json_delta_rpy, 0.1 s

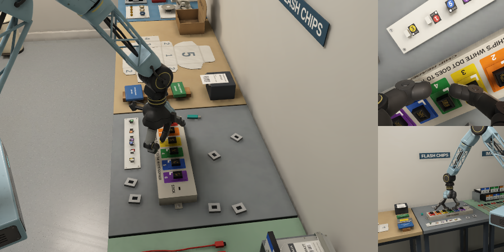R 640 100 66, 0 0 -100, 81 59 0, 25, tips 0 -26 158, 30 125 157, 0 22 160, -30 125 157. Camera 258 -768 899, 39 68 -62, 87 -49 1

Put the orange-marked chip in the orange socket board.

{"arm": {"position": {"x": -3.1, "y": 14.2, "z": -0.1}, "rotation": {"roll": -0.1, "pitch": -0.1, "yaw": 9.5}, "grip": 0.13, "thumb": {"thumb_x": 0.0, "thumb_y": 1.7, "thumb_z": 0.1}}}
